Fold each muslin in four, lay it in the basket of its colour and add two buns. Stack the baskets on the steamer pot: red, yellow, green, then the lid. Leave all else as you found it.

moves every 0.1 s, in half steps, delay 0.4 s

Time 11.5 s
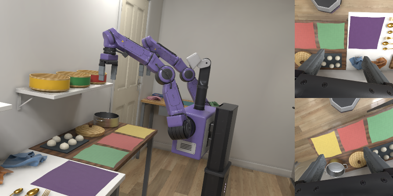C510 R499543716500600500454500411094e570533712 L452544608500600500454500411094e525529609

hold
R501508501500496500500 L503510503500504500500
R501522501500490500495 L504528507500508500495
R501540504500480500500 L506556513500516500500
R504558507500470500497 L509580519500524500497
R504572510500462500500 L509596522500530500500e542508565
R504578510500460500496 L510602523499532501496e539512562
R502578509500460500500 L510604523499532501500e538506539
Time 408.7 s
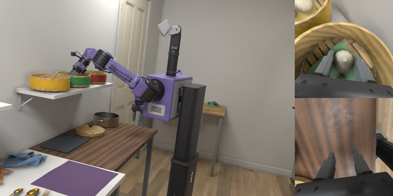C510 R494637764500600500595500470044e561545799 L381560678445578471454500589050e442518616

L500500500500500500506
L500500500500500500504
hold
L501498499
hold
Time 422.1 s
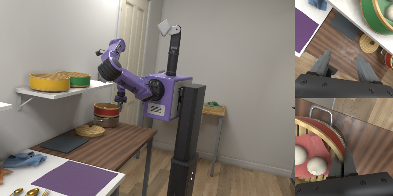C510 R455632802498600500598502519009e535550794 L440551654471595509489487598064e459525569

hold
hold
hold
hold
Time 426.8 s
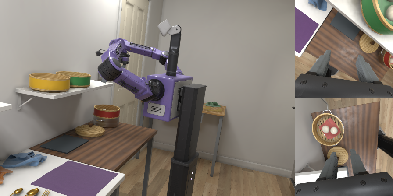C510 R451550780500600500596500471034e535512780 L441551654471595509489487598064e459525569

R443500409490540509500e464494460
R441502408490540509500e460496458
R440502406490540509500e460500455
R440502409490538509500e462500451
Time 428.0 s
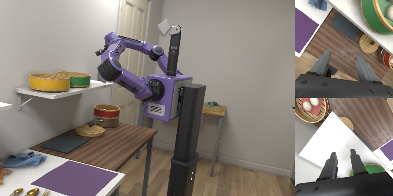C510 R426542739486599490560500420034e516505754 L440551653471595510489487598064e459525569

B501500506
B502500515
B504500528
R497500497 B505500540
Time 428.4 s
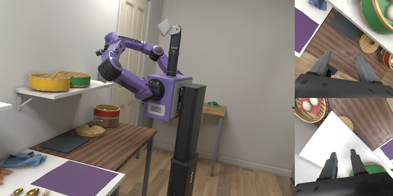C510 R426542739486598489560500420034e516505754 L441551654471595509489487598064e459525569

R497500494 L499500496 B506500551
R497500494 B507500559
B508501567
L501500499 B509501573
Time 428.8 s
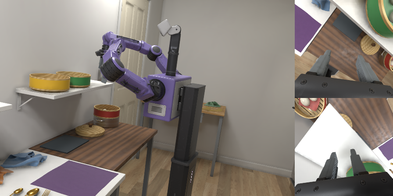C510 R420542731487598488565500424034e508505752 L440551647471595507482487597064e465525564

R500500497 B510501578
B511501581
L500500497 B511501584
L500500497 B510501584
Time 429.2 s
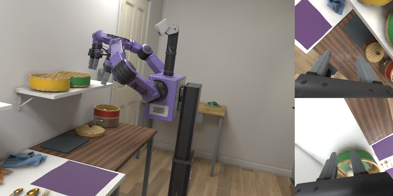C510 R409542710489598486576500435034e495505747 L442551631470595503467487593064e477525554

B510501582
B510501578
B509501573
B508501567
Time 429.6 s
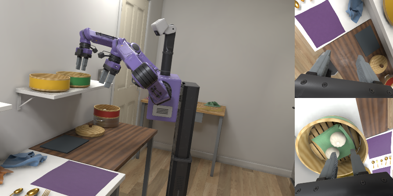C510 R397542678492598484589500455034e473505733 L448551608470595496446487583064e500525542

R500500503 L500500503 B507501559
B507500549
R500498503 B505500539
R498498504 B504500528
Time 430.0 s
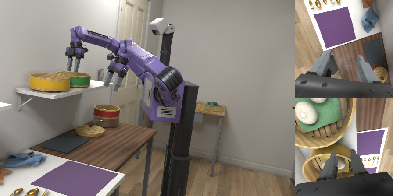C510 R395542645496598483597500475034e456505716 L459551588472595489429487569064e525525535

L498500504 B502500517
R500500506 L498498504
hold
hold
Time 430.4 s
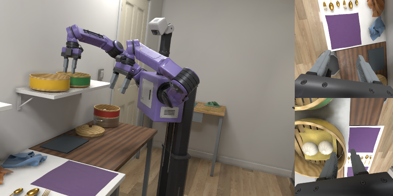C510 R396542626498599483599500488034e447505702 L468551578473595486421487559064e541525534

hold
hold
hold
R499508496500504500497
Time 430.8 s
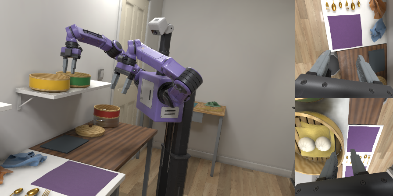C510 R397542624499598483600500490034e445505700 L469551577474595485420487558064e544525534

R498516491500508500492
R496530487500514500500
R495540486500518500500
R496548487
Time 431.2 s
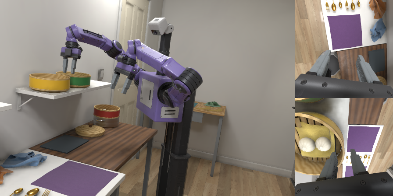C510 R397542623499598483600500490034e445505700 L469551577474595485420487558064e544525534

R498550491500508500497
R499550499
R500548500
R500542503
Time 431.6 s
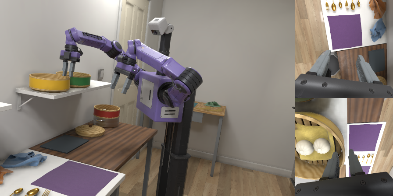C510 R396547621497598483598500482026e445505699 L469551577474595485420487558064e544525534

R500534500
R500520500
hold
hold
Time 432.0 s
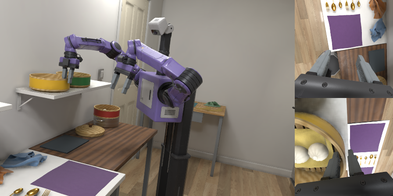C510 R396556621497598483598500480023e444506700 L469551577474595485420487558064e544525534

hold
R501498501500500500477
hold
hold
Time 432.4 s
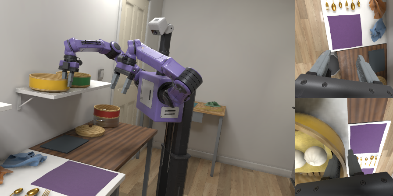C510 R396560621497598483598500480023e443507700 L469551577474595485420487558064e544525534

hold
hold
hold
hold
R500492500500500500500
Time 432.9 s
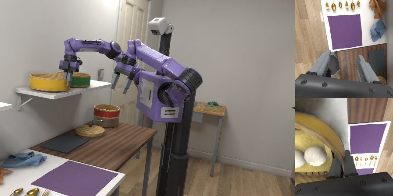C510 R396560621497598483598500480009e443507700 L469551577474595485420487558064e544525534

R501484499
R503470497500500503500
R509460495
R519448497501498504500
R529442496501496504500
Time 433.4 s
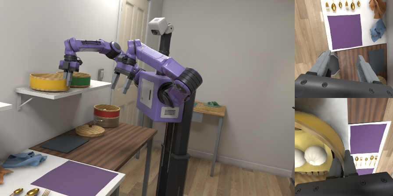C510 R396559621497599483598500480009e443507700 L469551577474595485420487558064e544525534

R536440498501494504500e517482504
R540440499500492503500e517480507
R546444507501490501500
R552448513500488500500
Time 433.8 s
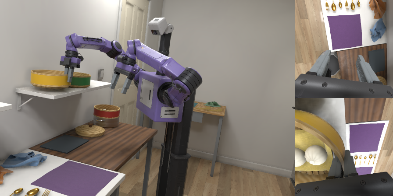C510 R398552620496598483598501481009e445505699 L469551577474595485420487558064e544525534

R560456522501484501500
R566464529500482500500
R567472536501482501500
R567482539501484501500
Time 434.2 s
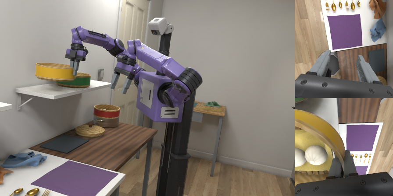C510 R405542620496598483599502486009e448501701 L469551577474595485420487558064e544525534

R567490542501486501500
R566496540500488500500e515488562
R556498536500490500500
R544498528500492500500
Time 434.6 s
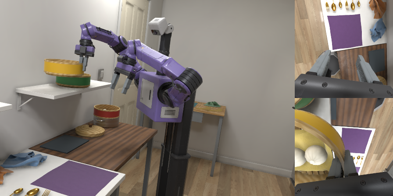C510 R416537625498598483600502496009e453496708 L469551577474595485420487558064e544525534

R525498518
hold
hold
hold
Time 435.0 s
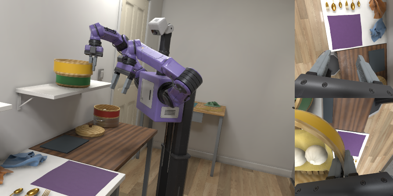C510 R427536632499598482600502503009e456494719 L469551577474595485420487558064e544525534

hold
hold
B500500498
B500500493
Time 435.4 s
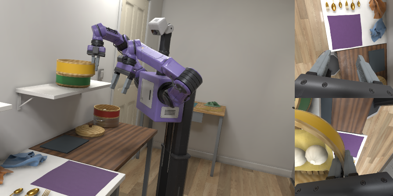C510 R429536633500598483600501504009e456493722 L469551577474595485420487558064e544525534

B500500488
B500500485
B500500485
B500500486
B500500488
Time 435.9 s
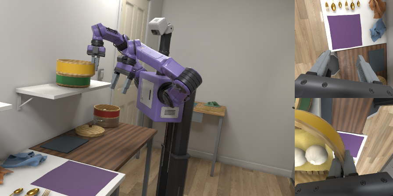C510 R429536634499598483600501504009e457493722 L469551577473595485420487558064e544525534

R501498499 B500500492
hold
hold
B500500499
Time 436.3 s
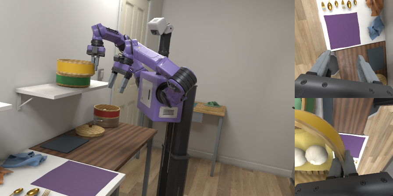C510 R427536638499598483600501500009e459493725 L465551580473595486422487562064e538525534

hold
B500500498
B500500497
B500500496
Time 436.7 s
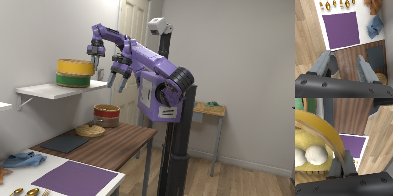C510 R427536640498598483600501498009e460493726 L464551581473595487423487563064e536525534

B500500495
B500500495
B500500495
B500500494
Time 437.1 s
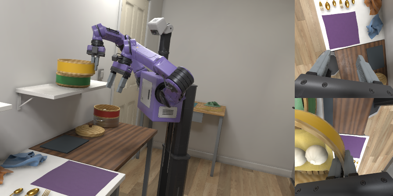C510 R427536640498598483600501498009e460493727 L463551582473595487424487563064e536525534

B500500494
B500500493
B500500493
B500500492
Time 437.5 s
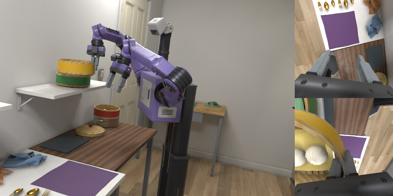C510 R427536642498598483600501496009e461493728 L462551583472595487424487564064e534525533

B500500492
B500500492
B500500491
B500500491
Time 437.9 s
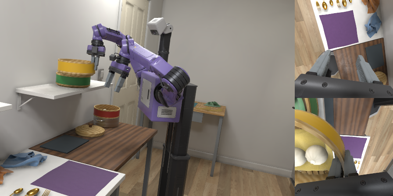C510 R426536644498598483600501494009e463493729 L461551584472595488426487566064e531525534

B500500491
B500500491
B500500490
B500500490
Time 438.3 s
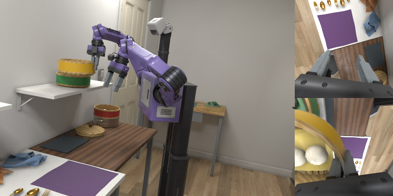C510 R426536646497598483600501492009e464493731 L459551586472595488427487567064e528525534

B500500491
B500500491
B500500491
B500500490
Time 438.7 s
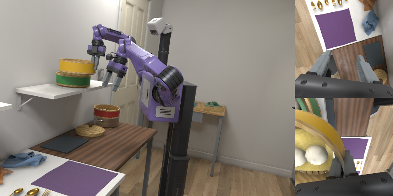C510 R425536649497598483599501489009e466493733 L457551588472595489429487569064e525525534

B500500490
B500500491
B500500491
B500500492
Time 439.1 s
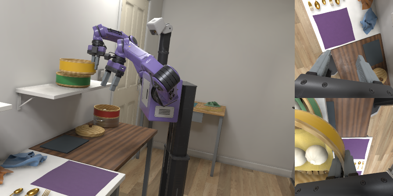C510 R425536652496598483599501487009e468493734 L455551590471595490431487571064e521525534

B500500491
B500500492
B500500492
B500500493
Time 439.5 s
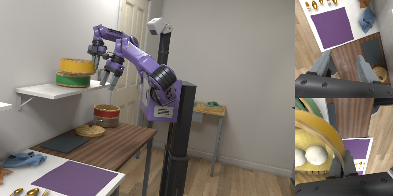C510 R425536655496598483599501484009e470493736 L453551592471595491433487573064e518525535

B500500493
B500500494
B500500495
B500500495
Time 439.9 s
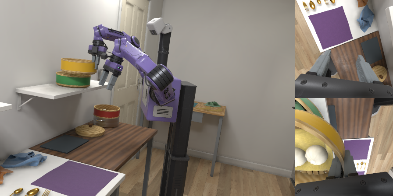C510 R425536658496598483598501482009e471493738 L451551594471595491435487575064e515525535

B500500495
B500500496
B500500497
B500500497
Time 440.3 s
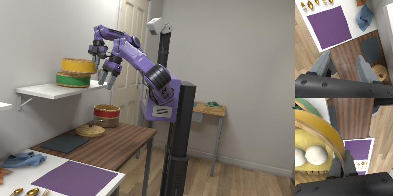C510 R424536660495598483598501480009e473493739 L450551596471595492436487576064e512525535

hold
B500500498
hold
hold
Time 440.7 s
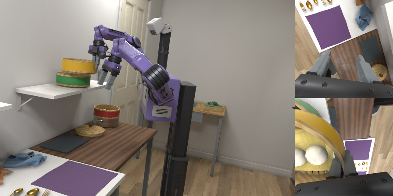C510 R424536661495598483598501479009e473493739 L449551597471595492437487576064e511525536

B500500497
B500500493
B500500488
B500500485
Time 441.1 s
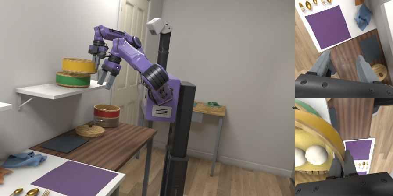C510 R424536662495598483598501478009e474493740 L449551597471595492437487577064e510525536

B500500484
B500500486
B500500489
B500500493
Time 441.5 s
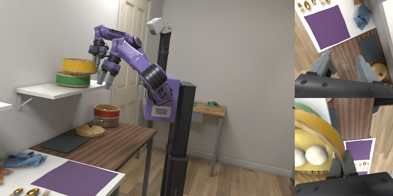C510 R424536663495598483597501477009e475493741 L448551598471595493439487578064e508525536

hold
hold
B500500500
B500500499
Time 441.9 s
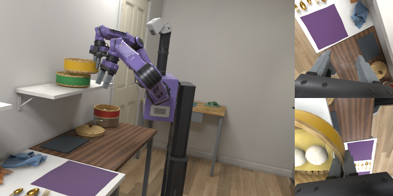C510 R424536668494598484596501473009e478493743 L445551602470595494442487580064e503525538

B500500498
B500500497
B500500496
B500500495
B500500495
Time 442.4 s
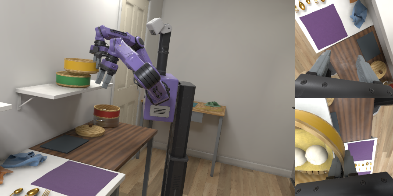C510 R424536669494598484596501472009e479493744 L444551603470595494442487581064e502525538

B500500494
B500500494
B500500493
B500500493
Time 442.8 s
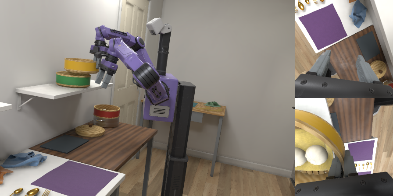C510 R425536670494598484596501471009e480493744 L444551604470595495443487581064e501525538

B500500493
B500500493
B500500492
B500500491
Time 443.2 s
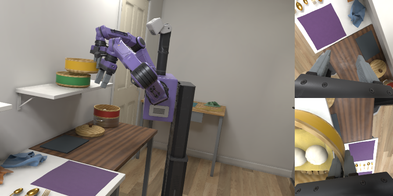C510 R425536672494598484595501469009e481493745 L443551605470595495445487582064e499525539

B500500491
B500500491
B500500491
B500500491
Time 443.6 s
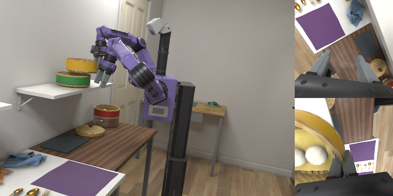C510 R425536674493598484595501467009e483493746 L442551607470595496446487583064e496525539

B500500491
B500500490
B500500490
B500500490
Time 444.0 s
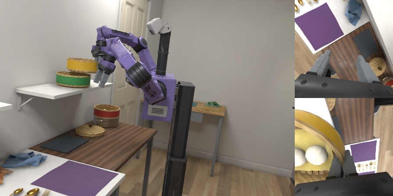C510 R425536677493598484594501465009e485493748 L440551610470595497448487585064e493525541

B500500491
B500500491
B500500491
B500500491
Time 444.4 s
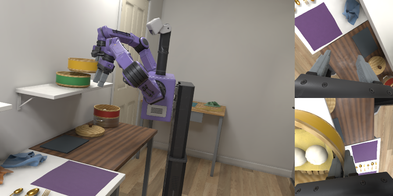C510 R425536680492598484593501462009e487493749 L439551612470595497451487586064e489525542

B500500491
B500500491
B500500492
B500500492
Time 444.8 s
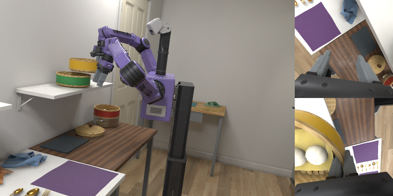C510 R426536683492598485592501460009e489493750 L437551615470595498453487587064e486525543

B500500493
B500500493
B500500493
B500500493
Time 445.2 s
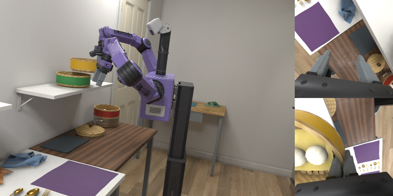C510 R426536686492598485591501458009e491493751 L436551617470595499455487588064e483525544

B500500494
B500500495
B500500496
B500500496
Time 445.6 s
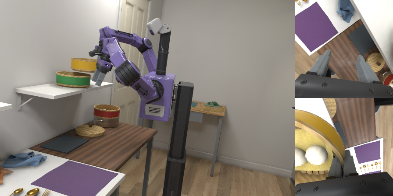C510 R427536688491598485590501456009e493493752 L435551619470595500457487589064e481525545

B500500497
B500500497
hold
B500500498
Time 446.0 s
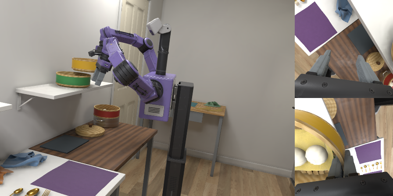C510 R427536689491598485589501455009e495493753 L434551621470595500458487590064e479525546

hold
B500500495
B500500483
B500500467
